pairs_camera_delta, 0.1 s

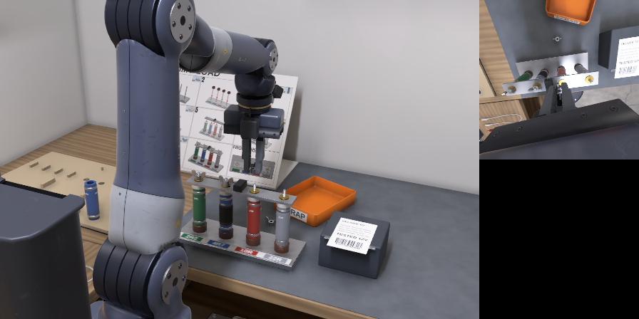R 27 14 1110, -1 91 41, 97 11 -23, 13. Camera 652, 1 -91 -41

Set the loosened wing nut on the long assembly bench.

position x=-14 y=-16 z=+25 rotation rx=-0.1 ry=+11.6 rz=+5.1 grip=-13
